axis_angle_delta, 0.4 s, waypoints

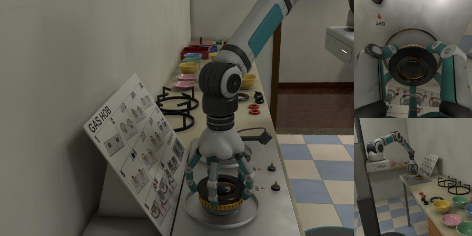R 518 514 67, -1 -1 -100, 76 65 -1, 107, tips 0 -62 147, 58 -19 147, 36 49 147, -36 49 147, -58 -19 147. Base. Camera 505 1265 521, 13 -93 -35, -99 -13 -4

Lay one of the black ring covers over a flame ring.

position: 0.0 0.1 -0.1; rotation: 0.84 -0.52 0.19 0.3; gripper: 9.2; thumb: 0.0 0.5 0.0; index: -1.0 0.3 -0.1; middle: -0.5 -0.8 0.0; ring: 0.6 -0.8 0.0; little: 0.9 0.3 0.0
base: 0.0 0.0 0.0
